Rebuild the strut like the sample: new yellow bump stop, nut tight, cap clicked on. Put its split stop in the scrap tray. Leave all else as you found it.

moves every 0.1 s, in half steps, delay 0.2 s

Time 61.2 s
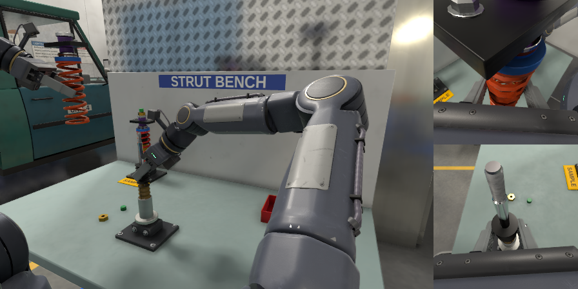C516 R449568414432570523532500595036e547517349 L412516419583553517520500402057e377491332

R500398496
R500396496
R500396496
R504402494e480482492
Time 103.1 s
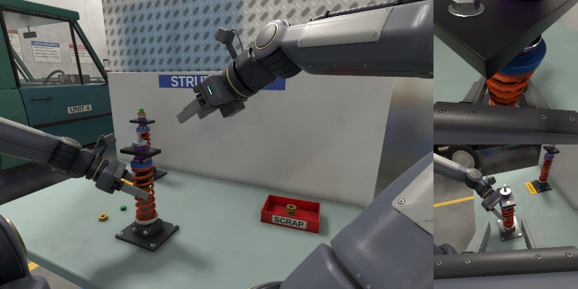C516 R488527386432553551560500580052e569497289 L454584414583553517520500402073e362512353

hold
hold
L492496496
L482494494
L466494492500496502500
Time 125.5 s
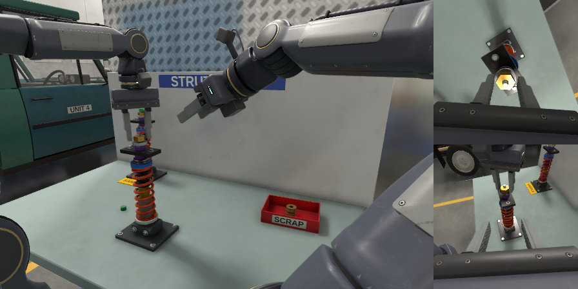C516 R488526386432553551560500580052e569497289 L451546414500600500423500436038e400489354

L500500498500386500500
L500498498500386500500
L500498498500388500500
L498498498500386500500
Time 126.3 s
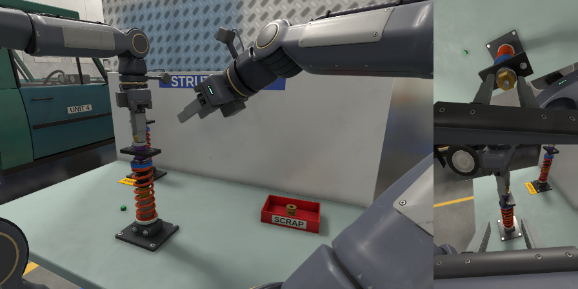C516 R488526386432553551560500580052e569497289 L451546414500600500571500429038e403487352

L500498498500388500500
L500498498500386500500
L498498498500384500500
L498498498502386500500
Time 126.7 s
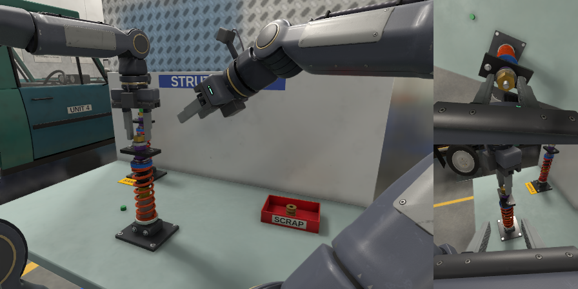C516 R488526386432553551560500580052e569497289 L451546414500600500600500505038e405486351

L500498498502386500500
L500500498500386498500
L500500498500386498500
L498498498500386500500
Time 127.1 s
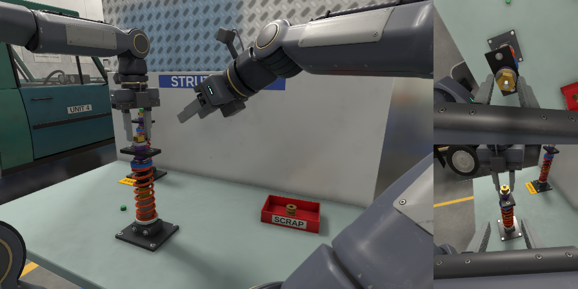C516 R488526386432553551560500580052e569497289 L451546414500600500564500577038e406485349

L498498498500386500500
L498500498500388500500
L500500498500396500500
L500498498500410500500
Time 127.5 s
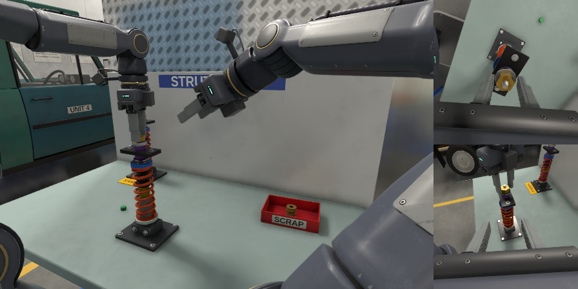C516 R488526386432553551560500580052e569497289 L450546414500600500486500599038e408484348

L500498498500448500500
L500498498500482500500
hold
L498498498502500500462
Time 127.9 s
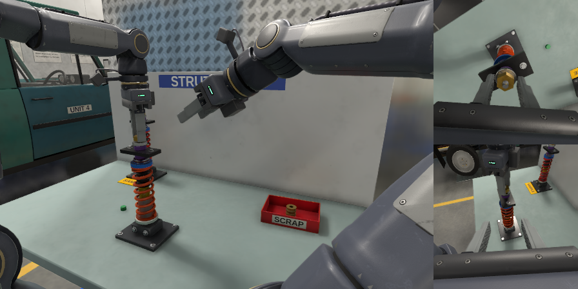C516 R488526386432553551560500580052e569497289 L451546414500600500446500584038e409484347

hold
hold
L500500500
hold
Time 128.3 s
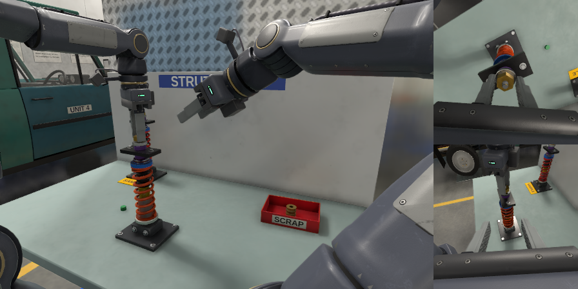C516 R488526386432553551560500580052e569497289 L451546414500600500446500584027e409484347

hold
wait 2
L500500500500528500500
L500500500500560500500
L500500500500588500500
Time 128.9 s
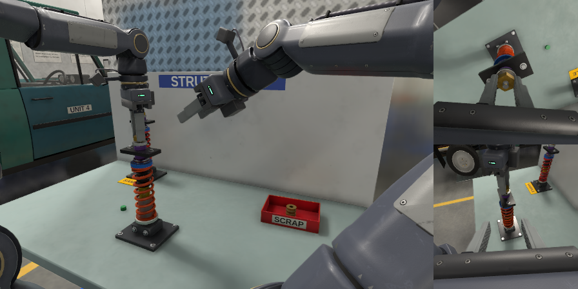C516 R488526386432553551560500580052e569497289 L451546414500600500448500585026e409484347

L500500500500604500500
L500500500500612500500
L500500500500616500500
L500500500500616500500
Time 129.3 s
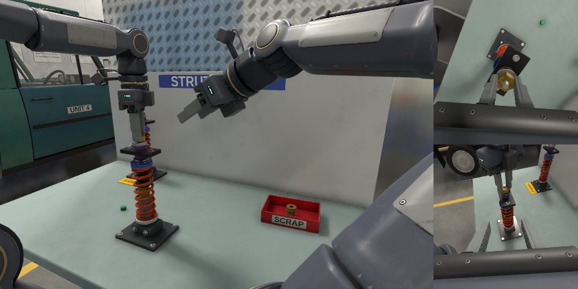C516 R488526386432553551560500580052e569497289 L451546414500600500521500598026e408484348

L500500498500616500500
L500500498500614500500
L500500498500614500500e488506510
L498500498500614500500
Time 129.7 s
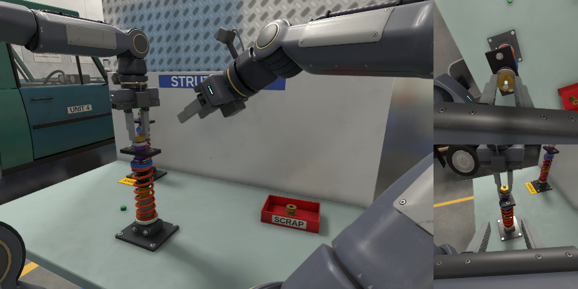C516 R488526386432553551560500580052e569497289 L451546414500600500581500558026e406485349

L498500498500614500500
L498500498502614500500
L498500498502616500500
L498500498500614500500
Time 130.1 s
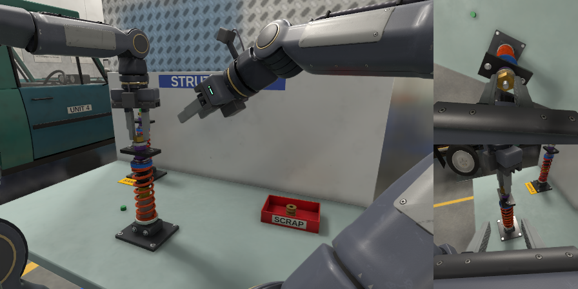C516 R488526386432553551560500580052e569497289 L451546414500600500595500469026e404486351

L498500498500612500500
L496500498502616500500
L496500498502614500500
L496500500500612500500
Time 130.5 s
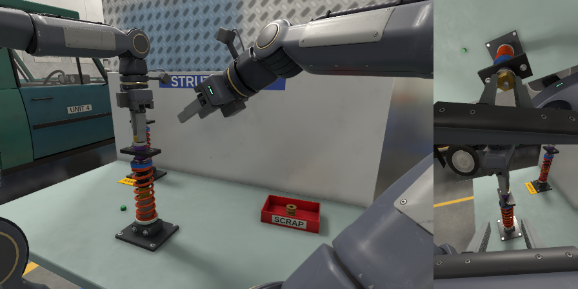C516 R488526386432553551560500580052e569497289 L451546414500600500540500408026e402487352

L496500500500612500500
L496500500500612500500
L496500500500612500500
L496500500500614500500e486510512
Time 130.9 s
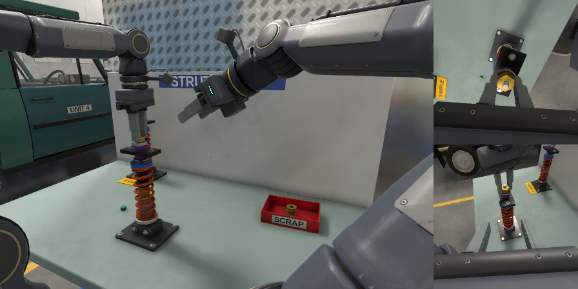C516 R488526386432553551560500580052e569497289 L451546414500600500460500408026e401488353

L496500500500612500500
L496500500500596500500
L496500502500576500512
L498500502500542500500
